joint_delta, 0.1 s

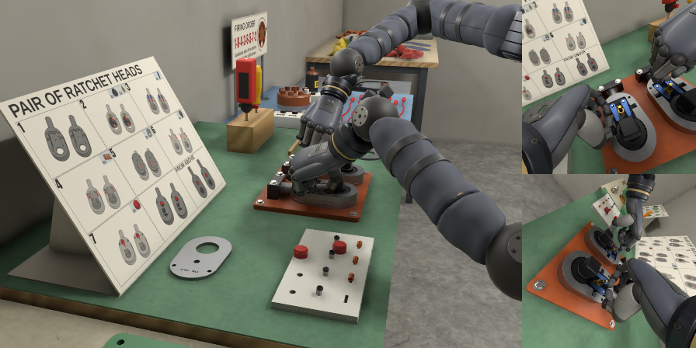R joints 105 72 -121 116 96 -32 -34, 494 -253 45, 25 -6 -97, 39 92 4, 0, tips 18 38 106, 19 56 108, 6 44 74, -10 40 66, -22 39 60. L joints 51 12 -60 98 35 -72 54, 525 -108 31, -9 -33 -94, -93 35 -3, 0, tips 18 -36 106, 19 -56 108, 6 -44 68, -10 -41 61, -21 -40 55. Torso joints 681. Base. Camera 681 778 422, -6 -93 -37, -100 6 0

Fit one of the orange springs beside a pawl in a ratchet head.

Rt499500501i499500500m500500500l500500500 L500500500500500500500505t500505501i499497500m500500500r500500500l500500500 B500500500
